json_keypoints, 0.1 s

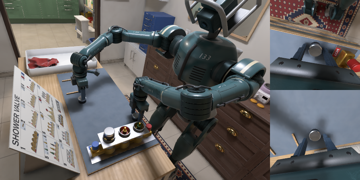R 544 -295 66, 0 0 -100, 6 100 0, 55. L 336 -51 35, -1 0 -100, 6 100 0, 58. Base. Camera 738 408 649, -50 -63 -59, -83 54 13
{"right": {"points": [544.1, -295.4, 186.2, 541.9, -332.2, 66.0, 546.4, -257.8, 66.3]}, "left": {"points": [337.1, -50.6, 154.9, 338.2, -11.5, 34.9, 333.7, -89.7, 35.0]}, "base": [0.0, 0.0, 0.000]}

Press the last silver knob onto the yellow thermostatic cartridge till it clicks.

{"right": {"points": [544.1, -295.3, 186.1, 541.9, -332.0, 66.0, 546.4, -257.7, 66.2]}, "left": {"points": [337.9, -49.6, 152.5, 338.4, -23.0, 32.4, 335.4, -76.5, 32.5]}}
